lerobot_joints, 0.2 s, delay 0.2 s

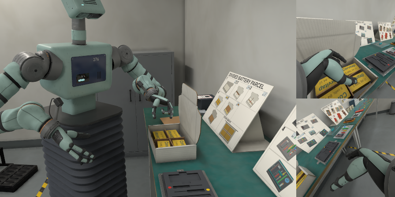R joints -7 55 1 133 67 -58 110, 410 -250 136, 27 84 -47, 81 -47 -36, 81, tips 13 -10 103, 18 89 104, 3 90 105. L joints 26 40 -41 139 29 -101 147, 435 103 141, 43 -60 -68, -81 -58 0, 37, tips 13 -6 105, 13 -73 105, 6 -37 62. Torso joints 237. Base. Camera 1018 -650 463, -64 73 -25, 76 65 -4
{"right_j1.pos": -6.6, "right_j2.pos": 54.6, "right_j3.pos": 1.4, "right_j4.pos": 133.4, "right_j5.pos": 66.9, "right_j6.pos": -57.9, "right_j7.pos": 110.4, "right_grip.pos": 100, "right_thumb_x.pos": 12.6, "right_thumb_y.pos": -10.3, "right_thumb_z.pos": 103.3, "right_index_x.pos": 17.8, "right_index_y.pos": 89.0, "right_index_z.pos": 104.3, "right_middle_x.pos": 3.4, "right_middle_y.pos": 89.6, "right_middle_z.pos": 105.3, "left_j1.pos": 25.8, "left_j2.pos": 39.8, "left_j3.pos": -40.9, "left_j4.pos": 139.0, "left_j5.pos": 29.2, "left_j6.pos": -101.2, "left_j7.pos": 146.7, "left_grip.pos": 46, "left_thumb_x.pos": 12.6, "left_thumb_y.pos": -5.6, "left_thumb_z.pos": 104.7, "left_index_x.pos": 12.7, "left_index_y.pos": -73.2, "left_index_z.pos": 105.0, "left_middle_x.pos": 5.6, "left_middle_y.pos": -36.7, "left_middle_z.pos": 62.4, "t1.pos": 237.2, "forward.pos": 0.0, "left.pos": 0.0, "turn_left.pos": 0.0}

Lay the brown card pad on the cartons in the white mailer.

{"right_j1.pos": -6.6, "right_j2.pos": 54.7, "right_j3.pos": 1.4, "right_j4.pos": 133.2, "right_j5.pos": 67.1, "right_j6.pos": -57.8, "right_j7.pos": 110.2, "right_grip.pos": 100, "right_thumb_x.pos": 12.6, "right_thumb_y.pos": -10.3, "right_thumb_z.pos": 103.3, "right_index_x.pos": 17.8, "right_index_y.pos": 89.0, "right_index_z.pos": 104.3, "right_middle_x.pos": 3.4, "right_middle_y.pos": 89.6, "right_middle_z.pos": 105.3, "left_j1.pos": 26.0, "left_j2.pos": 39.6, "left_j3.pos": -40.9, "left_j4.pos": 138.9, "left_j5.pos": 29.2, "left_j6.pos": -101.3, "left_j7.pos": 146.7, "left_grip.pos": 46, "left_thumb_x.pos": 13.0, "left_thumb_y.pos": -5.5, "left_thumb_z.pos": 104.7, "left_index_x.pos": 12.8, "left_index_y.pos": -73.3, "left_index_z.pos": 104.9, "left_middle_x.pos": 5.6, "left_middle_y.pos": -36.7, "left_middle_z.pos": 62.5, "t1.pos": 237.3, "forward.pos": 1.4, "left.pos": -26.2, "turn_left.pos": 4.6}
